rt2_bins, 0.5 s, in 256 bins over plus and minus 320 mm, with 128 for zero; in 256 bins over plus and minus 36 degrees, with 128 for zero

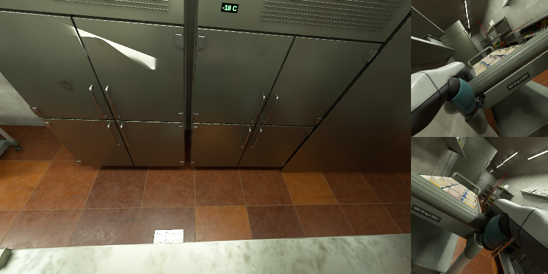R 780 -98 44, 42 2 -91, 90 9 42, 10, tips 20 52 149, 29 64 152, 9 102 155. L 730 231 42, 44 3 -90, -89 -7 -44, 0, tips 21 -45 150, 30 -57 151, 7 -55 149. Base. Camera 4013 -575 1108, -2 66 -75, 99 13 9

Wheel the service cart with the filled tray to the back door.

0 125 108 128 128 128 117 255 128 128 128 128 128 128 128 128 128 136 109 128 128 128 117 255 128 128 128 128 129 128 128 129 128 128 128 128
